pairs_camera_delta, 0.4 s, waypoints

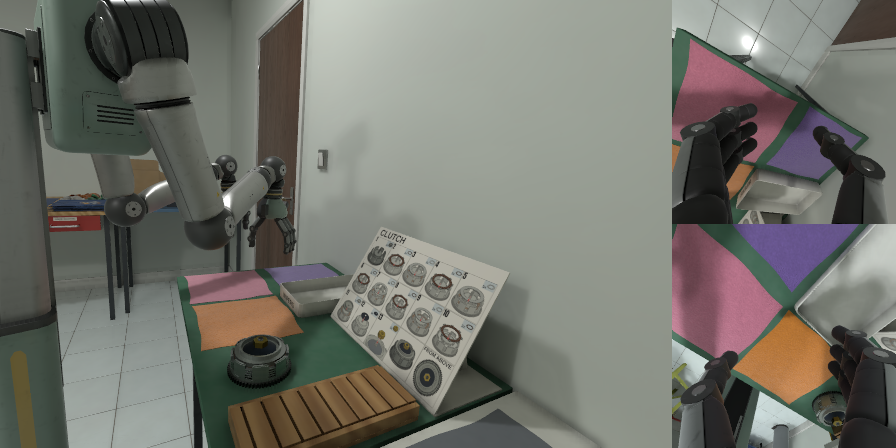R -204 65 1064, -7 98 18, 96 11 -25, 108, tips 0 -64 146, 23 62 147, 0 61 147, -23 61 147. L -371 18 1269, 6 95 29, 57 -28 77, 65, tips 0 43 145, 23 -38 146, 0 -39 146, -23 -39 147. Base. Camera 458, 7 -98 -19

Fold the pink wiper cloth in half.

R: position x=-18 y=+6 z=+2 rotation rx=+0.9 ry=-7.7 rz=-1.5 grip=-26 thumb thumb_x=+0 thumb_y=+10 thumb_z=+0 index index_x=+0 index_y=-17 index_z=-1 middle middle_x=+0 middle_y=-18 middle_z=-1 ring ring_x=+0 ring_y=-17 ring_z=-1 | L: position x=-4 y=+12 z=-11 rotation rx=-2.1 ry=+3.0 rz=+3.1 grip=-17 thumb thumb_x=+0 thumb_y=-8 thumb_z=+0 index index_x=+0 index_y=+8 index_z=+0 middle middle_x=+0 middle_y=+8 middle_z=+0 ring ring_x=+0 ring_y=+9 ring_z=+0 | base forward=+0 left=+0 turn_left=+0.0
